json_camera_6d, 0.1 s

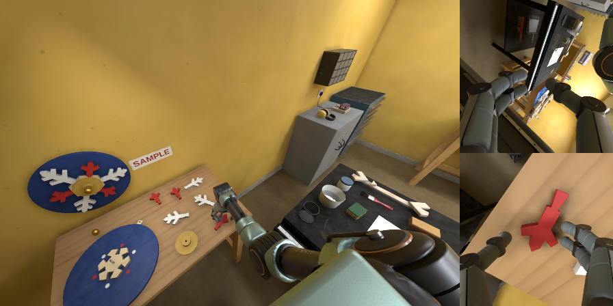R -33 359 846, 0 78 63, -99 -7 9, 68, tips 0 -43 146, 12 42 147, -12 42 147. L -78 472 372, 78 20 59, 31 -95 -9, 25, tips 0 21 145, 12 -20 147, -12 -20 147. Base. Head -26 39. Camera 1690, 0 -78 -63
{"right": {"position": [-0.033, 0.359, 0.846], "rotation": [-0.119, 0.624, -0.773, -0.993, -0.072, 0.094], "gripper": 0.068, "thumb": [0.000, -0.043, 0.146], "index": [0.012, 0.042, 0.147], "middle": [-0.012, 0.042, 0.147]}, "left": {"position": [-0.078, 0.472, 0.372], "rotation": [-0.540, -0.252, 0.803, 0.309, -0.947, -0.089], "gripper": 0.025, "thumb": [0.000, 0.021, 0.145], "index": [0.012, -0.020, 0.147], "middle": [-0.012, -0.020, 0.147]}, "base": [0.000, 0.000, 0.000], "head": [-0.451, 0.681]}

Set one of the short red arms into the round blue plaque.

{"right": {"position": [-0.036, 0.370, 0.858], "rotation": [-0.115, 0.625, -0.772, -0.993, -0.071, 0.091], "gripper": 0.061, "thumb": [0.000, -0.039, 0.146], "index": [0.012, 0.039, 0.147], "middle": [-0.012, 0.039, 0.147]}, "left": {"position": [-0.078, 0.472, 0.373], "rotation": [-0.539, -0.252, 0.804, 0.309, -0.947, -0.089], "gripper": 0.025, "thumb": [0.000, 0.021, 0.146], "index": [0.012, -0.021, 0.147], "middle": [-0.012, -0.021, 0.147]}, "base": [0.000, 0.000, 0.000], "head": [-0.448, 0.681]}
